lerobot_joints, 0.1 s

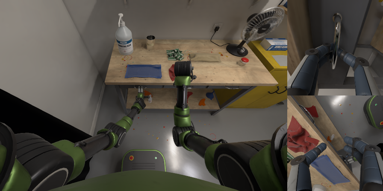R joints -4 17 118 -24 -92 -156, 587 -241 1048, 12 -6 -99, -86 49 -14, 40, tips 0 -29 145, 12 28 146, -12 28 146. L joints -25 20 46 -44 -27 58, 720 29 798, 100 0 -4, -4 0 -100, 0, tips 0 5 142, 12 0 144, -12 -1 144. Torso joints 654. Base. Head 0 58. Camera 107 -1 1644, 53 0 -85, 0 -100 0
{"right_j1.pos": -4.2, "right_j2.pos": 16.7, "right_j3.pos": 118.1, "right_j4.pos": -24.5, "right_j5.pos": -91.6, "right_j6.pos": -156.2, "right_grip.pos": 32, "right_thumb_x.pos": 0.0, "right_thumb_y.pos": -29.1, "right_thumb_z.pos": 145.0, "right_index_x.pos": 11.5, "right_index_y.pos": 28.2, "right_index_z.pos": 146.5, "right_middle_x.pos": -11.5, "right_middle_y.pos": 27.9, "right_middle_z.pos": 146.3, "left_j1.pos": -24.8, "left_j2.pos": 19.6, "left_j3.pos": 46.0, "left_j4.pos": -43.5, "left_j5.pos": -27.0, "left_j6.pos": 57.6, "left_grip.pos": 0, "left_thumb_x.pos": 0.0, "left_thumb_y.pos": 4.9, "left_thumb_z.pos": 142.1, "left_index_x.pos": 11.5, "left_index_y.pos": 0.1, "left_index_z.pos": 144.0, "left_middle_x.pos": -11.5, "left_middle_y.pos": -1.2, "left_middle_z.pos": 143.9, "t1.pos": 653.5, "forward.pos": 0.0, "left.pos": 0.0, "turn_left.pos": 0.0, "pan.pos": 0.0, "tilt.pos": 58.0}

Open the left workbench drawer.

{"right_j1.pos": -4.2, "right_j2.pos": 16.6, "right_j3.pos": 118.3, "right_j4.pos": -24.5, "right_j5.pos": -91.6, "right_j6.pos": -156.2, "right_grip.pos": 32, "right_thumb_x.pos": 0.0, "right_thumb_y.pos": -29.2, "right_thumb_z.pos": 145.0, "right_index_x.pos": 11.5, "right_index_y.pos": 28.2, "right_index_z.pos": 146.6, "right_middle_x.pos": -11.5, "right_middle_y.pos": 27.8, "right_middle_z.pos": 146.4, "left_j1.pos": -25.1, "left_j2.pos": 18.5, "left_j3.pos": 47.7, "left_j4.pos": -42.9, "left_j5.pos": -27.7, "left_j6.pos": 57.0, "left_grip.pos": 0, "left_thumb_x.pos": 0.0, "left_thumb_y.pos": -18.4, "left_thumb_z.pos": 127.0, "left_index_x.pos": 11.5, "left_index_y.pos": 18.7, "left_index_z.pos": 132.4, "left_middle_x.pos": -11.5, "left_middle_y.pos": 15.4, "left_middle_z.pos": 134.5, "t1.pos": 653.8, "forward.pos": 0.0, "left.pos": 0.0, "turn_left.pos": 0.0, "pan.pos": 0.0, "tilt.pos": 58.0}
